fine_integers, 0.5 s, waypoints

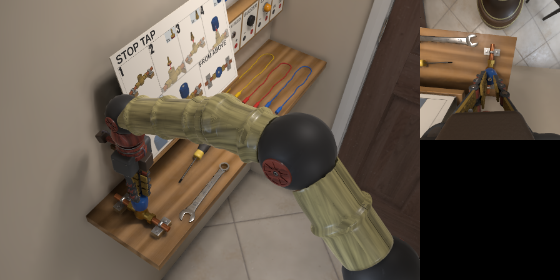R 596 -180 118, 0 -1 -100, 8 100 -1, 17. Camera 206 371 1040, 23 -63 -74, -93 -37 3
59584,-18012,11848,1245,31369,-204,1706

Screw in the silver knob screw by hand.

59553,-18011,11863,-9203,30071,-313,1705
